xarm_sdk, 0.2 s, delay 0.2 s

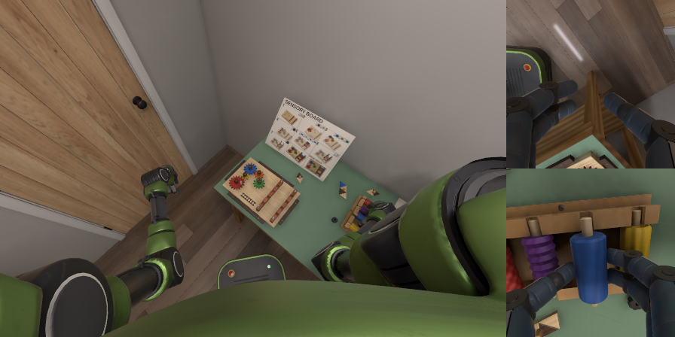R 256 -587 60, -5 5 -100, -65 76 7, 27, tips 0 -22 144, 12 22 146, -12 22 146. L 558 302 117, 0 0 -100, 100 -3 0, 27, tips 0 22 145, 12 -22 146, -12 -22 146. Base. Camera 98 -12 1025, 48 -8 -87, -16 -99 0
right.set_servo_cartesian([256.2, -587.4, 60.2, 176.2, -0.2, -139.6])
right.set_gripper_position(179)
right.move_thumb(0.0, -21.8, 144.0)
right.move_index(11.5, 22.0, 145.9)
right.move_middle(-11.5, 21.8, 145.9)
left.set_servo_cartesian([558.5, 301.6, 117.1, 179.9, -0.1, 88.3])
left.set_gripper_position(181)
left.move_thumb(0.0, 22.4, 145.2)
left.move_index(11.5, -21.7, 146.3)
left.move_middle(-11.5, -21.5, 146.5)
base.move(0.0, 0.0, 0.0)

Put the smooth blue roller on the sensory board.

right.set_servo_cartesian([256.1, -586.6, 97.3, 176.1, -0.2, -139.6])
right.set_gripper_position(80)
right.move_thumb(0.0, -4.3, 137.3)
right.move_index(11.5, 7.9, 141.0)
right.move_middle(-11.5, 6.7, 140.9)
left.set_servo_cartesian([558.5, 301.8, 117.0, 179.9, 0.0, 88.3])
left.set_gripper_position(180)
left.move_index(11.5, -21.2, 146.2)
left.move_middle(-11.5, -21.0, 146.6)
